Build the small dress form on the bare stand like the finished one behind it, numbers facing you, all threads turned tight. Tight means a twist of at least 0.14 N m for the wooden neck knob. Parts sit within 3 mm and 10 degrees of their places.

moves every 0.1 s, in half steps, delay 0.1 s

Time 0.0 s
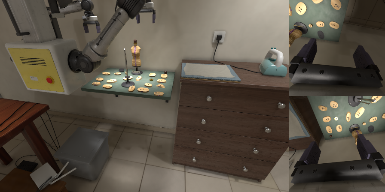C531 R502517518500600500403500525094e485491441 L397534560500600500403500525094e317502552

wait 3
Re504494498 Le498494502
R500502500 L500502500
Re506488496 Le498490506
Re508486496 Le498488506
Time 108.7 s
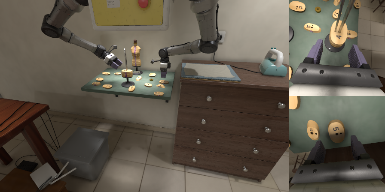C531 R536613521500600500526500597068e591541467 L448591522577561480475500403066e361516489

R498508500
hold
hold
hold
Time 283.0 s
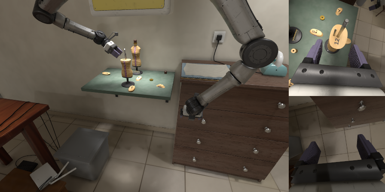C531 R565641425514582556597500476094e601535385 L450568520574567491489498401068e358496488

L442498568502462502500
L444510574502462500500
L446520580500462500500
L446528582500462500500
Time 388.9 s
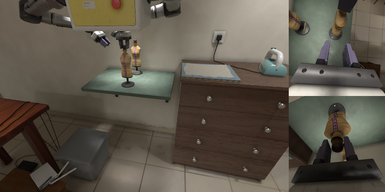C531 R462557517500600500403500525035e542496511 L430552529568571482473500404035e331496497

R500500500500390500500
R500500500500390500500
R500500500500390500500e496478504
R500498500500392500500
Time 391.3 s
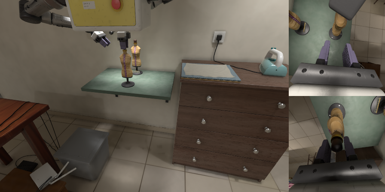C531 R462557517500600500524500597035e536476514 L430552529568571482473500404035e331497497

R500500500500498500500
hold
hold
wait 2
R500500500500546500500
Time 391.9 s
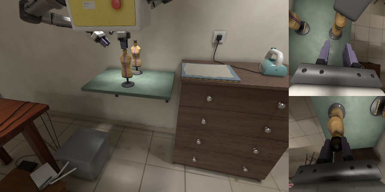C531 R462557517500600500522500597025e536476514 L430552529568571482473500404035e331497497

R500500500500592500500e502504500
R500500500500608500500
R500500500500608500500
R500500500500610500500e504506500
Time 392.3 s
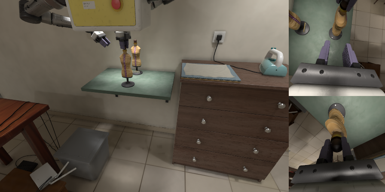C531 R462557517500600500576500565025e537477514 L430552529568571482473500404035e331497497

R500500502500608500500 Le500496502
R502500502500610500500
R502500502500610500500
R502500502500610500500
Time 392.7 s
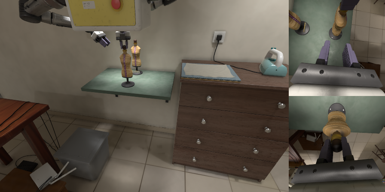C531 R462557517500600500599500488025e537479514 L430552529568571482473500404035e331496497

R502500502500610500500
R502500502500608500500
R502500502500608500500
R502500502500610500500e506512498
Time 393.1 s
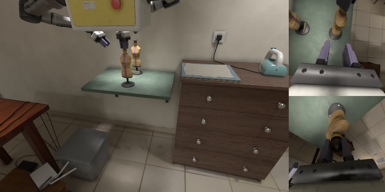C531 R462557517500600500559500419025e539483514 L430552529568571482473500404035e331496497

R502500500500610500500
R502500500500610500500
R504500500500608500500e504512498
R504500500500610500500
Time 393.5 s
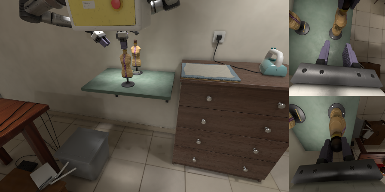C531 R462557517499600500481500402025e540486513 L430552529568571482473500404035e331496497

R504500500500610500500
R502500500500610498500
R502500500500610498500e506518496
R502500500500608500500
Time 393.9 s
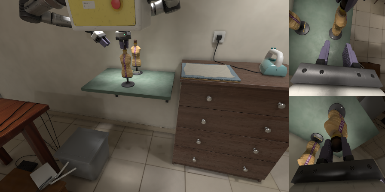C531 R462557517500600500415500447025e541490512 L430552529568571482473500404035e331496497

R502500498500608500500e506518496
R502500498500610500500
R502500498500610500500
R502500498500610500500e502518496
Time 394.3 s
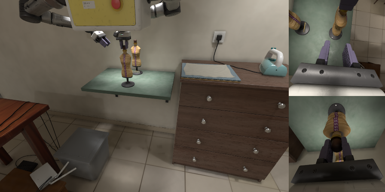C531 R462557517500600500404500527025e542494511 L430552529568571482473500404035e331496497

R502500498500608500500
R502500498500608500500
R500500500500602500510
R500500500500568500500
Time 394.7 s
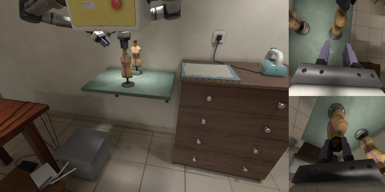C531 R462557517500600500453500588025e543500510 L430552529568571482473500404035e331496497

R500500500500530500500
hold
hold
R500500500500500500500
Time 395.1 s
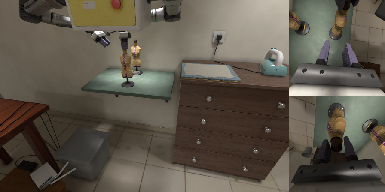C531 R462557517500600500474500597035e543502509 L430552529568571482473500404035e331496497

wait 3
R500500500500454500500e496480506
R500500500500408500500
R500498500500392500500
R500500498498392500500
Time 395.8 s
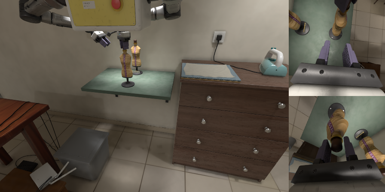C531 R462557517500600501435500576035e543499510 L430552529568571482473501404035e331496497

R500500500500392500500e498474506
R500500500500390500500
R500498500500390500500
R500500500500390500500e492474506
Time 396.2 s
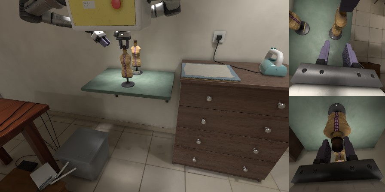C531 R462557517500600500400500505035e542494511 L430552529568571482473501404035e331496497

R500500500500390500500
R500500500500390500500
R500500500500392500500
R500500500500392500500
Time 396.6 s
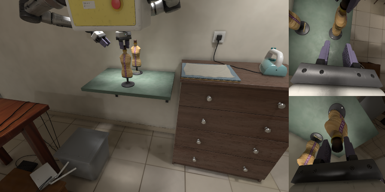C531 R462557517500600500429500430035e541489512 L430552529568571482473500404035e331496497

R500500500500390500500e492478504
R500500500500390500500
R500500500500390500500
R500498500500392500500
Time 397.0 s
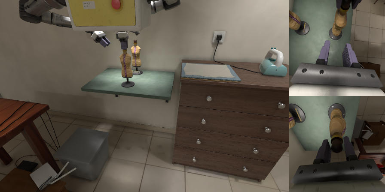C531 R462557517500600500503500400035e540485513 L430552529568571482473500404035e331496497

R500498500500390500500e494482502
R500500500500390500500
R500500500500392500500
R500500500500390500500e494484502
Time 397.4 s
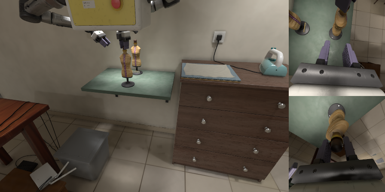C531 R462557517500600499575500434035e539482514 L430552529568571482473501404035e331496497

R500500500500390500500
R500500500500392500500
R500500500500392500500e492484502
R500500500500390500500
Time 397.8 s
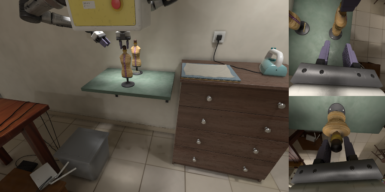C531 R462557517500600499600500510035e538480514 L430552529568571482473500404035e331496497

R500500500500390500500
R500498500500390502500 L500498500
R500500500500390500500e498488502
R500500500500398500479
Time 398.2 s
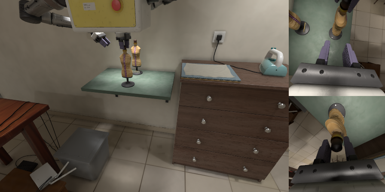C531 R462557517500600500560500580035e537478514 L430552529568571482473500404035e331497497

R500502502500432500500
R500502500500470500500
hold
hold
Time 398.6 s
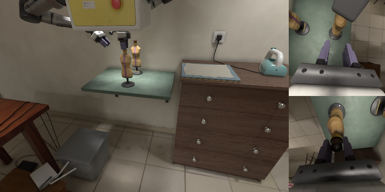C531 R462557517500600500522500597026e536476514 L430552529568571482473500404035e331496497

hold
hold
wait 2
R500500500500546500500
R500500500500592500500e502502500
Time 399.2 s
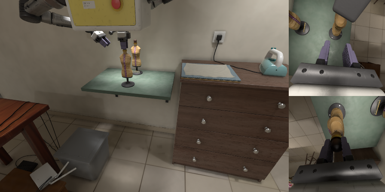C531 R462557517500600500526500596024e536476514 L430552529568571482473500404035e331496497

R500500500500608500500
R500500500500608500500
R500500502500610500500
R500500502500608500500e502504500
